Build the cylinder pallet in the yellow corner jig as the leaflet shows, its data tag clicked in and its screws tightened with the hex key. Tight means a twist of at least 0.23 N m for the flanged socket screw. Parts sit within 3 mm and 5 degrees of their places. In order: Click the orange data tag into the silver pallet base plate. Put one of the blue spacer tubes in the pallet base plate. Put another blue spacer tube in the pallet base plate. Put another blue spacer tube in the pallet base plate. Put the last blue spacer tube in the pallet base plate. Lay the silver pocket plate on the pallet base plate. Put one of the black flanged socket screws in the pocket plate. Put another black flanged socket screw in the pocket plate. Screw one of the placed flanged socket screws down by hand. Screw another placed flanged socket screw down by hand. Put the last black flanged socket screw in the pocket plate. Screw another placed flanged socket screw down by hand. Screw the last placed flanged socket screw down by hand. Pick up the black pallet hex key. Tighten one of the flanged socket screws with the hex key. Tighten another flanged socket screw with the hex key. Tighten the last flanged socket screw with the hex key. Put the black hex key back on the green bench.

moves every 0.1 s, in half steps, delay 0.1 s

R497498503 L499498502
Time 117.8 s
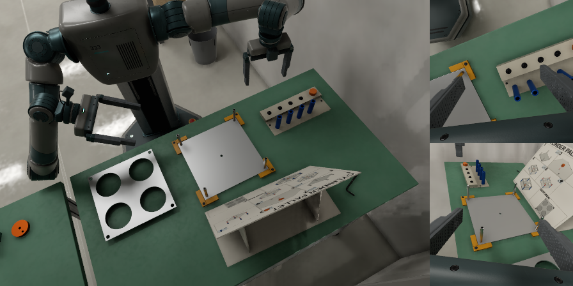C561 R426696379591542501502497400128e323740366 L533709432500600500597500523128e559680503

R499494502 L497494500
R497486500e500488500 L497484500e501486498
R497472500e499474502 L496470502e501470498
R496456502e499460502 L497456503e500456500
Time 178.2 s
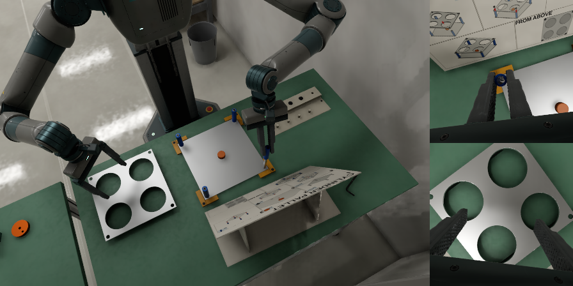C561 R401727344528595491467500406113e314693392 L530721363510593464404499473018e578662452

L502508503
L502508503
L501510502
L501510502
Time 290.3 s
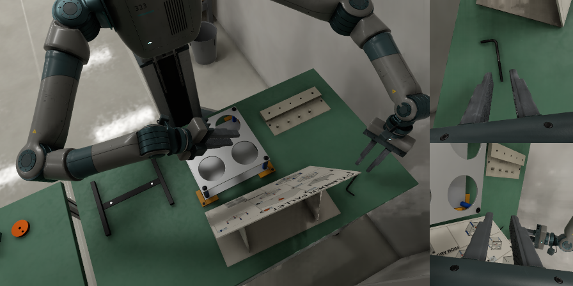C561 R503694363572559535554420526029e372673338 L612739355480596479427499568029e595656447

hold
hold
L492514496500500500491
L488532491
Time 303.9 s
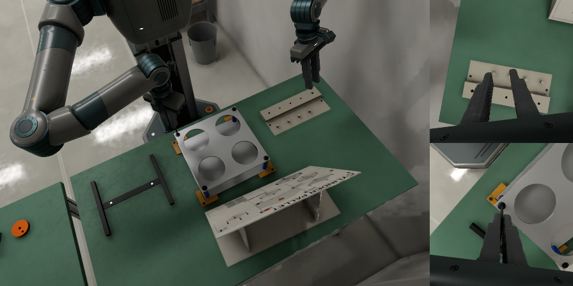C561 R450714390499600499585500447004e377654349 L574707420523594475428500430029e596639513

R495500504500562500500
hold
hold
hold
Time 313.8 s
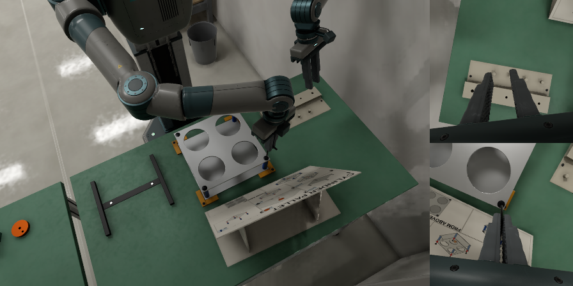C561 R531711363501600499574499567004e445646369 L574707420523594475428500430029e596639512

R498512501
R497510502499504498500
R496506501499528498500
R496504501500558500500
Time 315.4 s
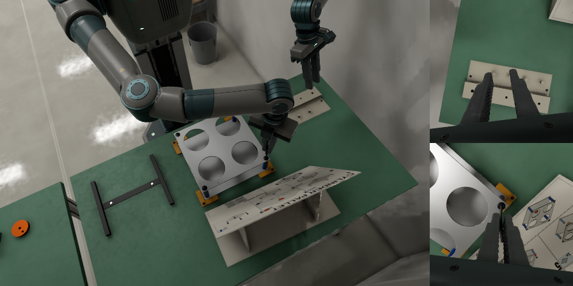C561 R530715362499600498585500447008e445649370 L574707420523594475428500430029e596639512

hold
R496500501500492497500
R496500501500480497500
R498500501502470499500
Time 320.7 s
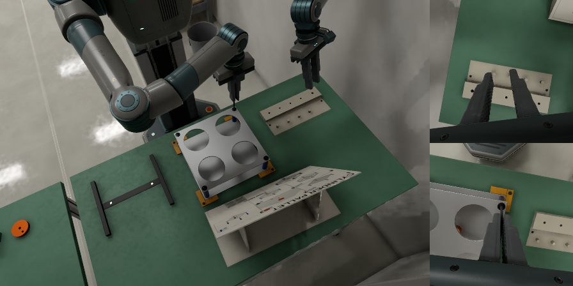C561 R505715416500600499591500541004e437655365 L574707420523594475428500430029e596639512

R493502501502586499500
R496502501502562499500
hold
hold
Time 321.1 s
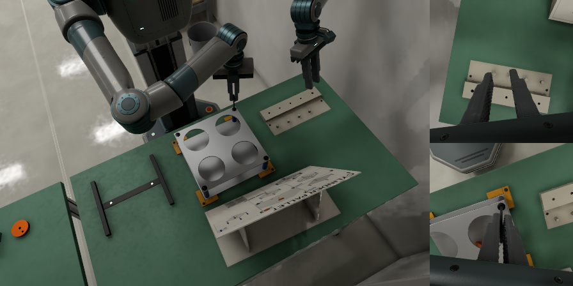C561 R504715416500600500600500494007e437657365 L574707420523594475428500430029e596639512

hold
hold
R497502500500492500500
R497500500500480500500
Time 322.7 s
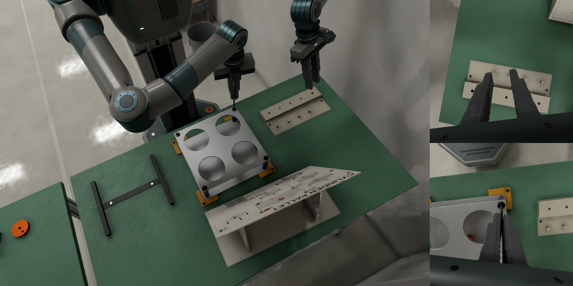C561 R505711416500600500598499519004e437654365 L574707420523594475428500430029e596639512

hold
hold
R496488498 L483496495501520504500
R496480495 L469494486501542512500
R497474487503496490500 L451490480499570518500
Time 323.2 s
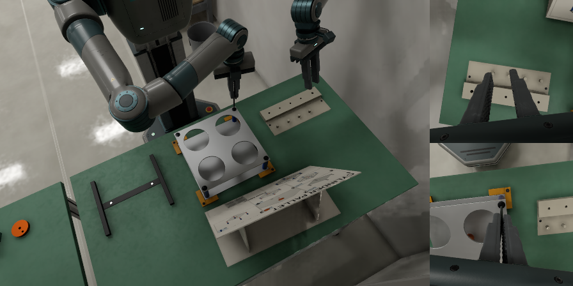C561 R505710415500600500598500519004e437654365 L572707420520595474424499435029e596639513

R498476481508494481500 L442486475495588522500
R497480467514490469500 L430482469489598524500
R497484457517488461500 L420478464482602522500e501498504
R495488442519488457500 L411474458473602521500
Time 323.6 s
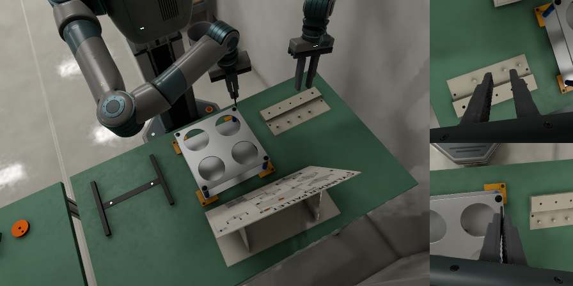C561 R505706411513599506596486523004e430654361 L562705415492594468403486482029e596639516

R495490435518488455500 L404472456465602520500
R494490431517486454500 L400470454458598521500
R494490434516486452500 L398470455451594521500
R494490438516488452500 L398470455442590520500
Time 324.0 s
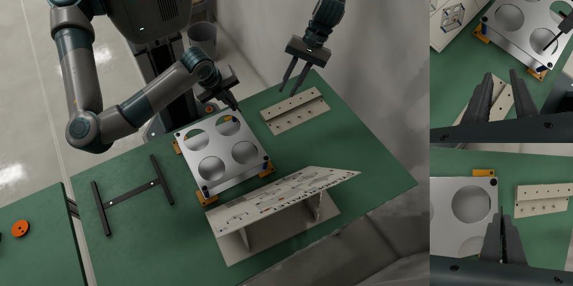C561 R504705400538591519587458527004e407663354 L546700407460584464413477545029e596640514

R497490444514490450500 L402472457436584520500
R498490453514490450500 L411482461442570517500
R497488461513490452500 L422494465450552514500
R497488467511492459500 L434506471469532509500
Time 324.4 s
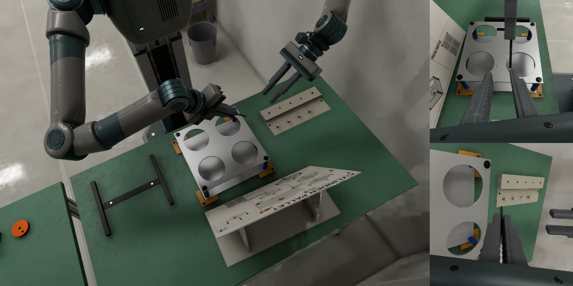C561 R504703390561574530568432528004e385675354 L530696399433565464448493585029e596648507

R497490474508494465500 L447512478e495520458
R498494484505498478500 L459514484
L469514489
L479508493
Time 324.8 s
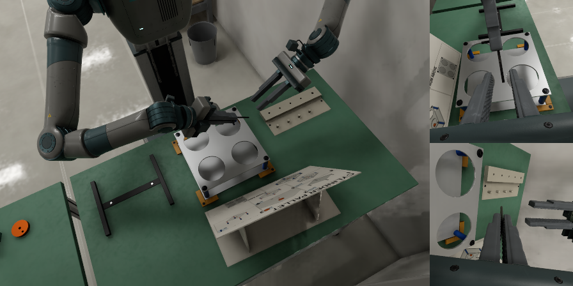C561 R504702386572559535553419526004e374683358 L521699395428560465457500590029e595652500

hold
hold
hold
B504500500
B513501500
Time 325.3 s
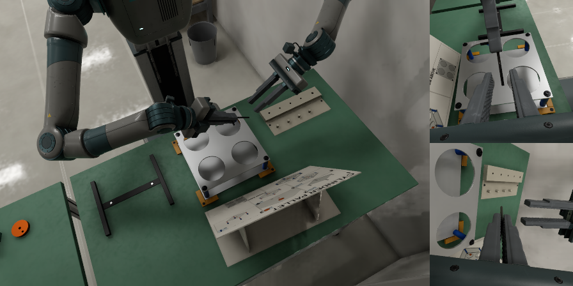C561 R504702386573559535553419526004e373684359 L519700395428560465456500590029e595653499

B526502500
L502502493500500500500 B535502499
B538502499
L499500498 B534502500
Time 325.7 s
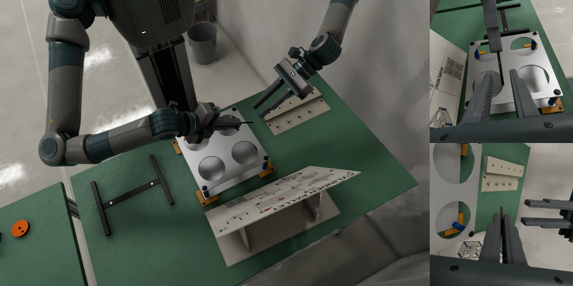C561 R508702378573559535553419526004e378684351 L523699387428560465456500590029e599653490

B523501500
hold
R490490513
hold
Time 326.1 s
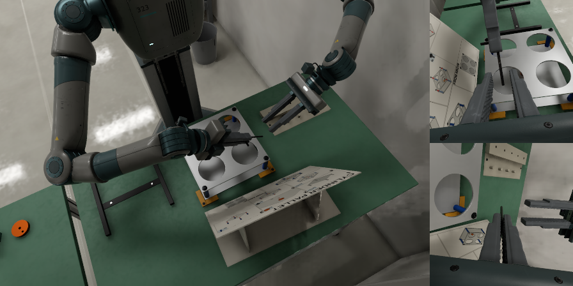C561 R514702367573559535553419526004e382684341 L529700376428560465457500590029e605653482

hold
hold
hold
hold
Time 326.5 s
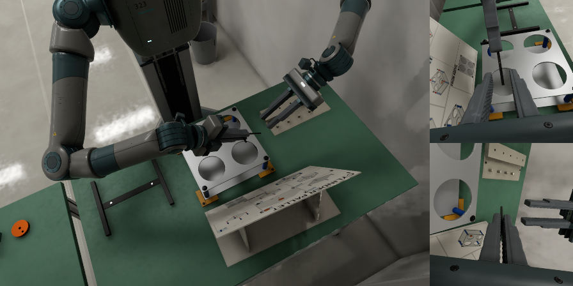C561 R513702369573559535553419526004e382684342 L528700378428560465457500590029e604653482

hold
hold
L497498502
hold
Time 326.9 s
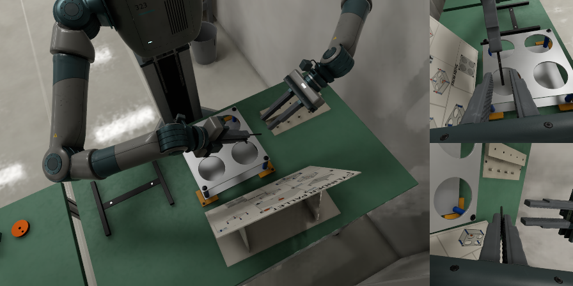C561 R513702369573559535553419526004e382684342 L528700378428560465457500590029e604653482

hold
L486506496500500500491
L475514491503500500500
L462524484
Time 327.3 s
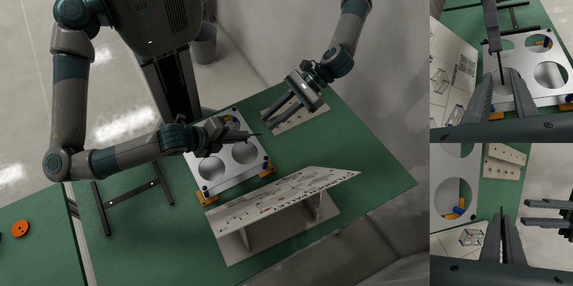C561 R513702368573559535553419526004e382684342 L528700377428560465457500590022e604653481

L455530479
L458530480
L466524486
L479512493
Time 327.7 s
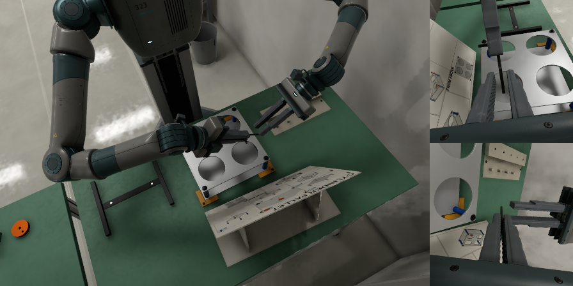C561 R513702368573559535553419526004e382684342 L521705374427560466457499590020e603656475

hold
hold
hold
L498498501500500500480
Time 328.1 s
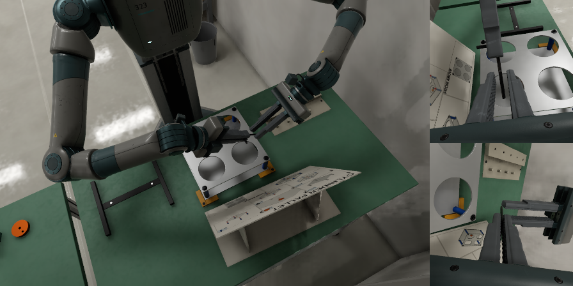C561 R513702369573559535553419526004e382684342 L519707373428560466457499590020e603657473

hold
hold
hold
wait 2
R496498501500500500522
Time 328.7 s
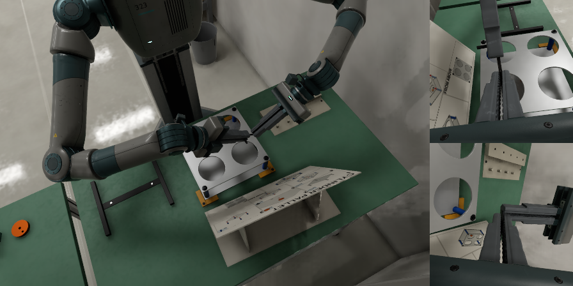C561 R513702369573559535553419526004e382684342 L519707373428560466456499590005e603657473

hold
hold
R498498501
R492492499
R479484493
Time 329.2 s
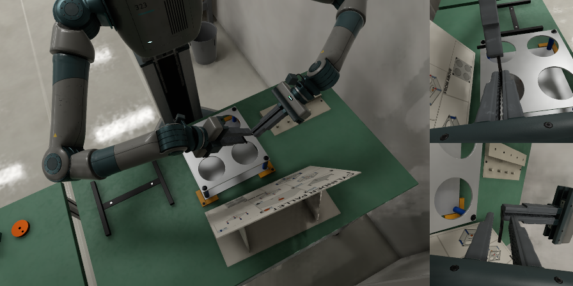C561 R513702368573559535553419526026e382684342 L519707373428560466457499590005e603657473

R463472486
R444466481
R429466478505508506500
R417474476518524519500
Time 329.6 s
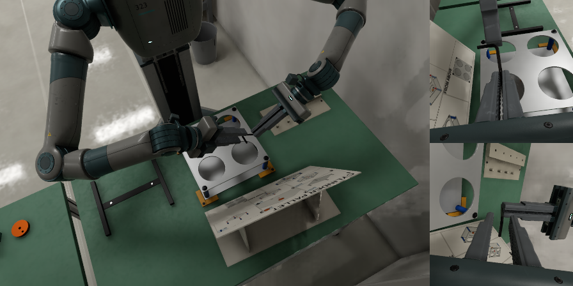C561 R509699367573559535553419526026e377681341 L519707373427560466457499590005e603657473

R413484477532544534505 L507500505500498497500
R414492479542562543500 L524504511503496495500
R413496480547576550505 L548508518507494489500
R413500480550584550500 L578514527513492484500
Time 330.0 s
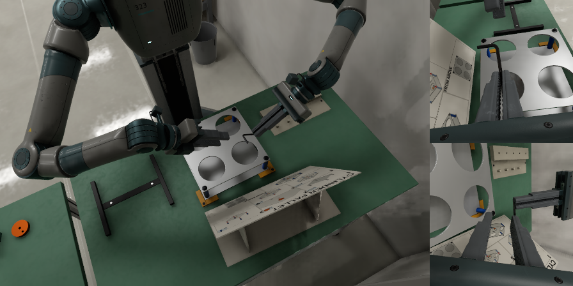C561 R493695362570566528569427500031e365674341 L521707373429561465456499590005e603657474

R411500478550590550503 L604518535516488482500e509468537
R410502480547598547500 L625522541519486479500e510466548
R407500479545602544500 L638524546518486478500e508468552
R404500479541608539500 L647526550517486476500e506472549
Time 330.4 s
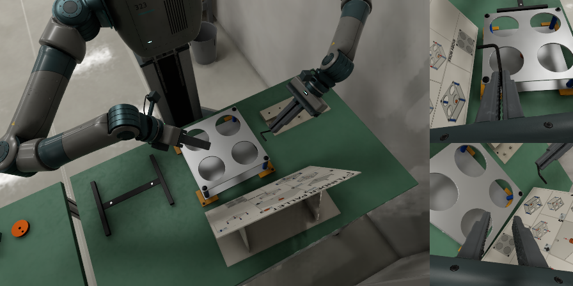C561 R480695358561577517573454449038e357666341 L534710378436569467451496587005e604652482

R403500477537610534500 L649526550517486476500
R403500477532614531500 L652530543519484475500
R400498477528618526503 L654534531519484475500
R400498477525622521500e478468505 L651548500519484475500
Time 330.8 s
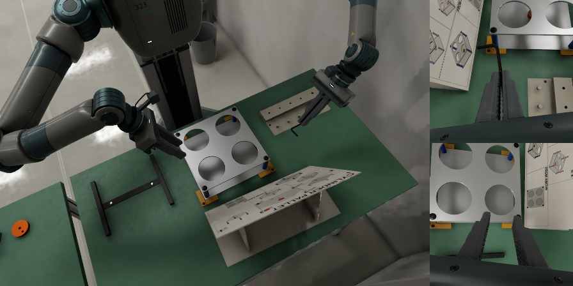C561 R463695354548588501530485406038e350660341 L560715386448580469443494582005e605647491

R400498477521624517500 L642560469517484474500
R402498476514626512500 L622570431517482474500
R405496476509626508503 L602576404514482473500e485518372
R417496482502612503503 L584578384511484476500
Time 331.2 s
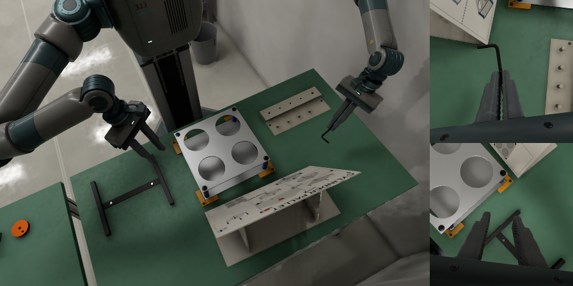C561 R444695350529594483450500414038e345655343 L590725384465590475433494574005e605649484

R433496487500592500500e500484500 L574576378508488478500
R455496492498560501500e498482497 L563572383505492483500
L555568392
L538562416
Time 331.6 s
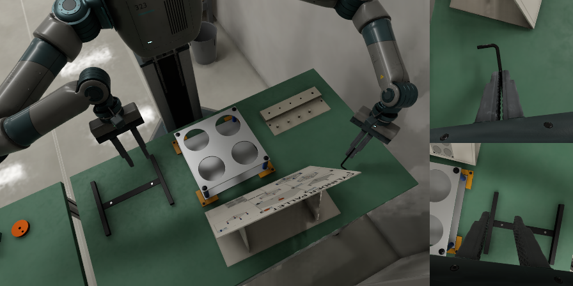C561 R432694346514595471410500456041e343652343 L604739364477595480427497569005e599654458

L520558441
L503550465
L492540481
L491526489
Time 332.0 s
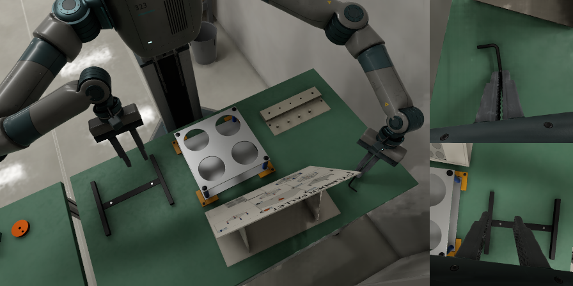C561 R431694346512595471408499460041e344651343 L610750352479596480427498568005e591661441

hold
hold
hold
L497498502
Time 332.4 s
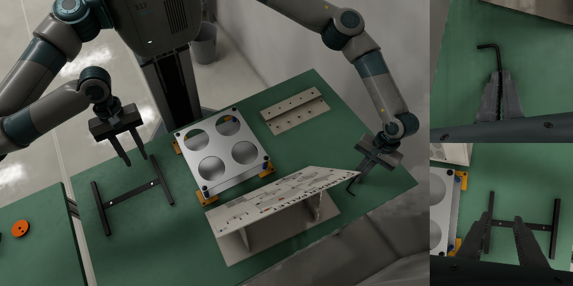C561 R431694346512595471409499460041e344651343 L609753350480596479427499568005e589663439

hold
hold
R500500503
hold
hold
R500498503
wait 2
L497498502500500500517
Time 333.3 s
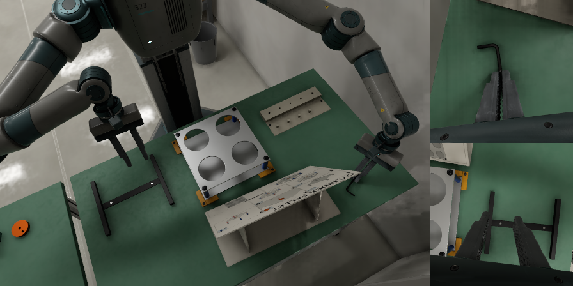C561 R431695346512595471409499460041e344651343 L609753350480596479427499568005e589663439

hold
hold
hold
L500496503
L502480506
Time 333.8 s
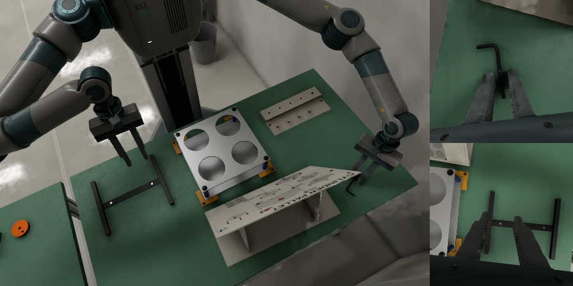C561 R431695346512595471409499460041e344651343 L609753350480596479427499568022e589663439

L504460512
R500498503 L503434526
L498418542500496500505
L486414560504480499500
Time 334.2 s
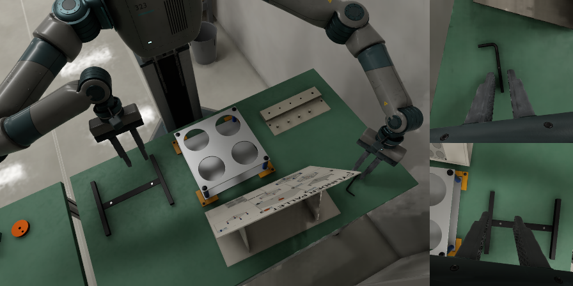C561 R431695346512595471409500460041e344651343 L609746353480596479427499568022e592660443

L472420571506462498512
L464430577506446498500
L461438577505432496500
L462444574505422496505
